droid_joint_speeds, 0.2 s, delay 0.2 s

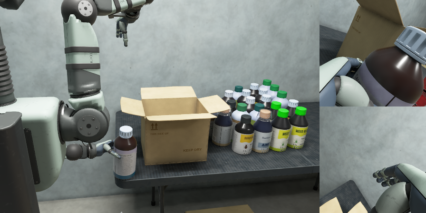R joints 170 -7 -61 86 -81 -30 10, 448 -316 576, 20 6 -98, 94 25 21, 81, tips 13 -10 103, 17 90 104, 3 90 105, -11 90 102. L joints 59 -2 70 81 -20 11 -33, 360 -301 127, -37 -91 -19, -93 38 1, 81, tips 7 7 103, 17 -92 101, 2 -93 104, -12 -92 101. Torso joints 713. Camera -624 -305 729, 91 -14 -38, -15 -99 1

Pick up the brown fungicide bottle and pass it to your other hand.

[-0.02, 0.01, 0.01, -0.02, 0.01, 0.00, 0.00, 0.01, 0.000, 0.000, 0.000, 0.000, 0.000, 0.000, 0.000, 0.000, 0.000, 0.000, 0.000, 0.000, 0.36, 0.10, 0.40, 0.55, 0.47, 0.43, 0.26, 0.11, 0.007, 0.003, 0.000, 0.000, 0.000, 0.000, 0.000, 0.005, -0.004, 0.001, 0.006, 0.003, 0.000]
